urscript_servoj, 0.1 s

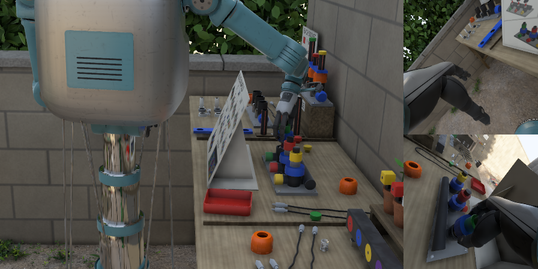R joints 18 54 -26 67 72 -108 -159, 266 -495 111, 0 -1 -100, -90 43 -1, 52, tips 15 13 124, 21 80 125, 4 80 125. L joints 6 4 -65 101 -28 -84 65, 282 -35 94, 0 0 -100, -100 0 0, 96, tips 15 12 123, 21 -106 124, 4 -106 125. Torso joints 520. Base. Camera -1522 -420 670, 95 11 -31, 12 -99 2
servoj([0.3184, 0.9415, -0.4467, 1.1666, 1.2507, -1.8867, -2.7821]) # right
rq_move(117) # right
set_thumb([0.015, 0.013, 0.124]) # right
set_index([0.021, 0.080, 0.125]) # right
set_middle([0.004, 0.080, 0.125]) # right
servoj([0.0963, 0.0661, -1.1396, 1.7707, -0.4875, -1.4673, 1.1350]) # left
rq_move(0) # left
set_thumb([0.015, 0.012, 0.123]) # left
set_index([0.021, -0.106, 0.124]) # left
set_middle([0.004, -0.106, 0.125]) # left
set_torso([0.520])
set_base([0.000, 0.000, 0.0000])

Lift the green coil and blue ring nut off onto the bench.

servoj([0.2853, 0.9915, -0.4042, 1.2579, 1.3061, -1.9244, -2.7189]) # right
rq_move(156) # right
set_thumb([0.016, 0.029, 0.122]) # right
set_index([0.020, 0.071, 0.124]) # right
set_middle([0.005, 0.075, 0.125]) # right
servoj([0.0959, 0.0664, -1.1399, 1.7716, -0.4880, -1.4677, 1.1350]) # left
